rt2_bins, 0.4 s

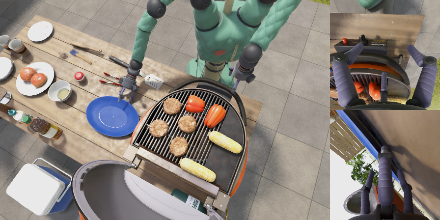R 461 -687 35, 77 -43 -47, -41 23 -88, 72. L 494 -30 235, 0 0 -100, 0 100 0, 102. Camera 1007 -348 1175, -38 -6 -92, 3 100 -7

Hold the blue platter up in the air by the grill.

0 128 127 128 128 129 128 0 128 128 128 128 128 128 0
